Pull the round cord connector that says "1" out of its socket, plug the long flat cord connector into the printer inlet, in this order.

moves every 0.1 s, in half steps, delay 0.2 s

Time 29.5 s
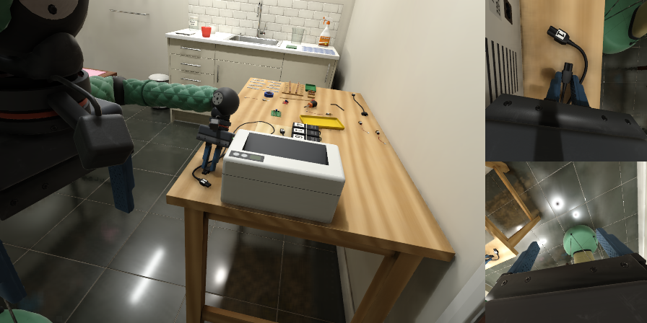C530 R467554298500600500460500408110e399516193 L486621437483590459408500538019e386590520

L497474484500468500500e492498503
L498484482500462500500
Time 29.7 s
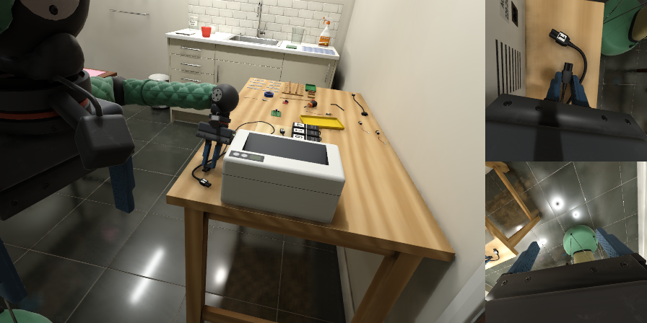C530 R467555298500600500460500408110e399516193 L486617437485590459406500534019e386591520

L499492479500462500500
L499494479500462500500
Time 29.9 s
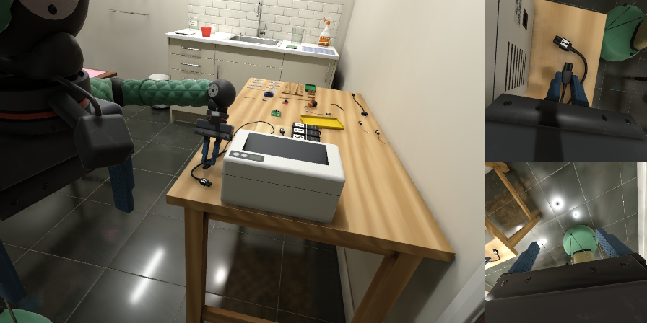C530 R467554298500600500460500408110e399517193 L486614436490590457403500523019e384591520

L499494479500462500500
L497494480499462498500
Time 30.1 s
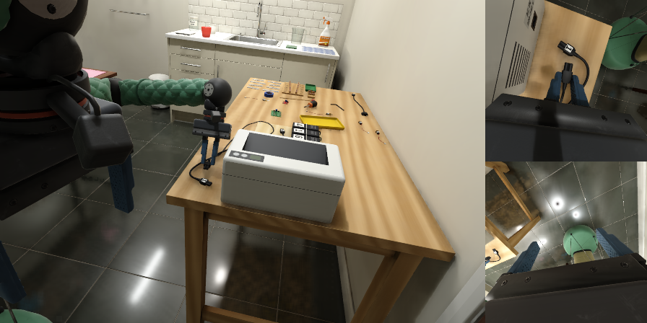C530 R467554298500600500460500408110e399517193 L486614434496590456400500509019e382593520

L498494482499462498500
L498494482502460499500e496496501
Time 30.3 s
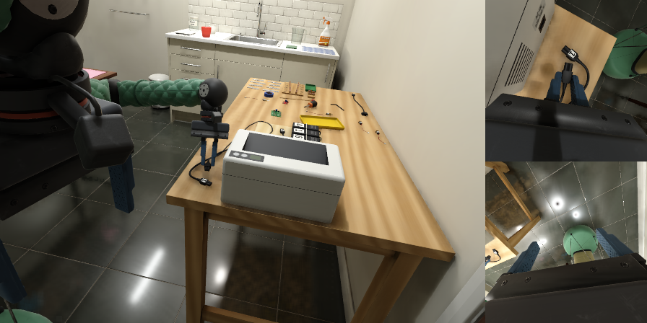C530 R467554298500600500460500408110e399516193 L486613432501590456400499495019e381594520

L498494482502462499500e499490503
L497496480500460500500
